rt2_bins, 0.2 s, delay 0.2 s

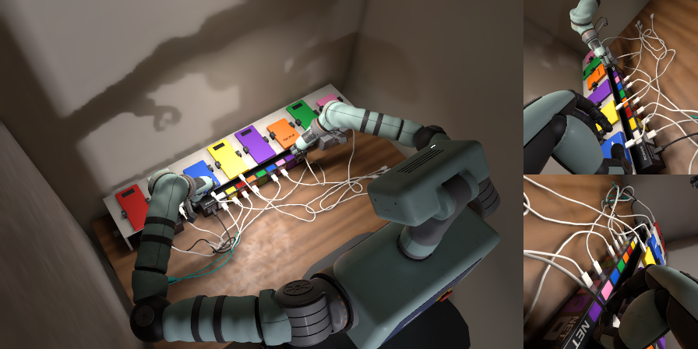R 536 -161 896, 31 0 -95, 0 100 0, 0, tips 15 31 90, 16 45 92, 6 37 61. L 473 228 1042, 9 2 -100, -26 97 0, 9, tips 15 -24 90, 14 -55 92, 5 -36 62. Base. Camera -86 446 2074, 44 -32 -84, -56 -83 2

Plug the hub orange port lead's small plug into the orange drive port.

0 130 127 128 128 128 128 253 128 125 130 127 130 130 128 128 127 128 128 128 128 128 128 226 128 128 128 128 128 128 128 128 128 128 128 128
